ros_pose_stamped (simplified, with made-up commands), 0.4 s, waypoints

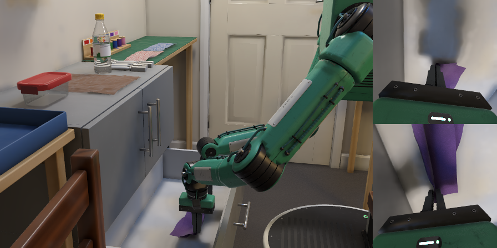R 507 -81 343, 0 -1 -100, 100 1 0, 8. L 503 122 343, -1 0 -100, 100 0 -1, 2. Base. Camera 258 1330 1127, 21 -92 -32, -97 -23 0
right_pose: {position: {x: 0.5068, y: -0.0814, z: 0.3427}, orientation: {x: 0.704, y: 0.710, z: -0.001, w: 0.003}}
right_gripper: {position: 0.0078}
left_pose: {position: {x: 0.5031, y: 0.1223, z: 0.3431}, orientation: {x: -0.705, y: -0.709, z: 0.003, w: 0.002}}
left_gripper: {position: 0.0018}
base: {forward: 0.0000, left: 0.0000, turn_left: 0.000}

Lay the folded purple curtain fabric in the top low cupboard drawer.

right_pose: {position: {x: 0.5065, y: -0.0818, z: 0.3427}, orientation: {x: 0.704, y: 0.710, z: 0.000, w: 0.003}}
right_gripper: {position: 0.0043}
left_pose: {position: {x: 0.5034, y: 0.1223, z: 0.3362}, orientation: {x: -0.705, y: -0.709, z: 0.003, w: 0.002}}
left_gripper: {position: 0.0000}
